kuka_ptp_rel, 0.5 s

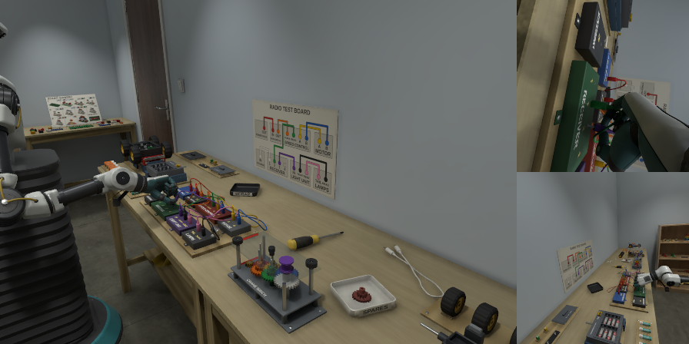R joints -11 35 112 16 -33 -43, 484 -400 54, 61 -51 -60, 68 73 7, 0, tips 15 36 105, 19 56 108, 7 45 62, -10 43 56, -22 41 51. Torso joints 341. Base. Camera 73 -1526 533, 54 79 -31, 82 -57 -3

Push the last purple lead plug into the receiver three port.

PTP_REL {A1 -0.20, A2 0.16, A3 -0.16, A4 0.01, A5 0.36, A6 0.12}
